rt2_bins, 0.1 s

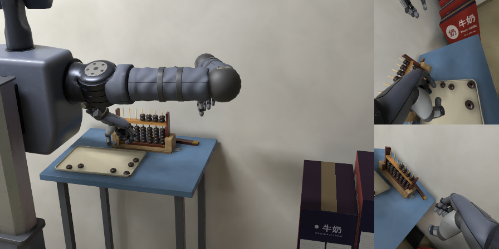R 497 -380 1077, 0 0 -100, 95 30 0, 33, tips 15 23 125, 21 71 125, 4 71 126, -12 72 122, -28 73 109. L 423 -90 932, 0 0 -100, -60 80 0, 15, tips 17 -26 106, 17 -68 108, 6 -43 74, -10 -40 66, -21 -39 59. Camera -1049 -842 1707, 87 29 -39, 31 -95 -2

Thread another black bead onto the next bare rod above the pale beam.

0 128 128 128 128 128 128 167 128 128 128 128 128 128 128 128 128 128 128 128 128 128 128 118 129 119 128 128 115 216 128 128 128 128 128 128 128 128 128 128 128 128 128 128 128
